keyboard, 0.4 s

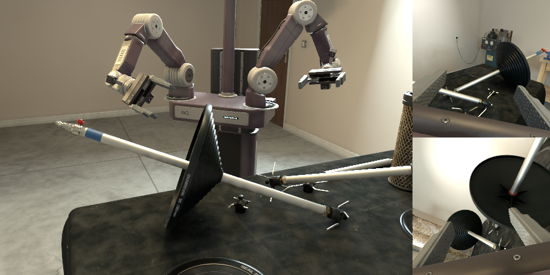R -134 205 943, 67 9 -74, -52 76 -38, 89. L 382 180 1098, -48 9 -87, -86 13 49, 110. Camera 465, 0 32 95, 100 0 0

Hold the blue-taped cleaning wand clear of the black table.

R> d30 f62 s96 i13 e12 l12 x9
